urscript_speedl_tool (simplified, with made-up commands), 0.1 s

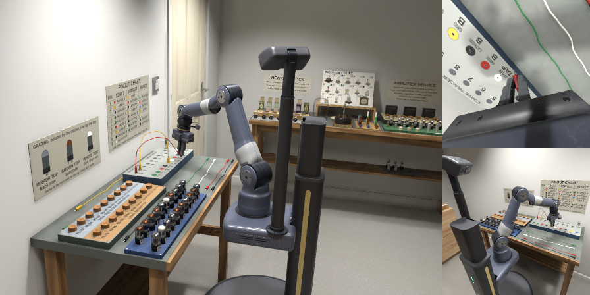R -189 669 2058, -11 99 4, 79 11 -60, 10. Base. Camera 767, 1 29 96, 100 -3 0

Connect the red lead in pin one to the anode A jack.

speedl(in_tool([-0.104, 0.002, -0.001, 0.02, -0.72, 0.28]), a=5)
rq_move(255)
set_base([0.000, 0.000, 0.00])
